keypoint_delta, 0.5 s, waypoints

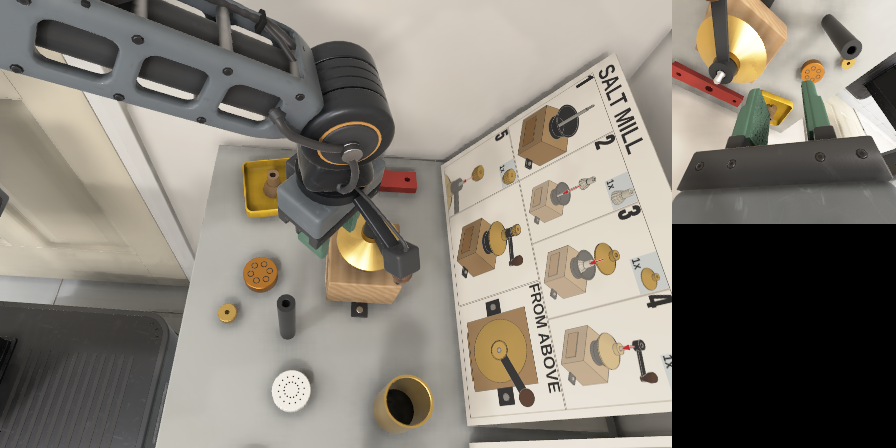R 25 433 237, 1 100 0, -67 1 -74, 36. Camera 1380, 7 87 49, 100 -8 0

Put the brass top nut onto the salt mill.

R400556466446501517549500482
